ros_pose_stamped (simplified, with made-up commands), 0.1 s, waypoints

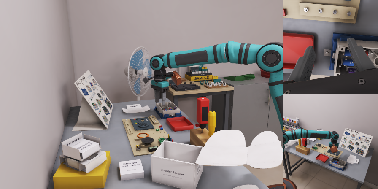R 563 -546 114, 0 0 -100, 24 -97 0, 57. Camera 998 720 515, -24 -94 -26, -96 26 -4
pose: {position: {x: 0.5627, y: -0.5460, z: 0.1136}, orientation: {x: 0.993, y: 0.122, z: 0.000, w: 0.000}}
gripper: {position: 0.0567}

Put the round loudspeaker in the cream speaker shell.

pose: {position: {x: 0.6052, y: -0.4791, z: 0.1129}, orientation: {x: 0.962, y: 0.272, z: -0.001, w: 0.000}}
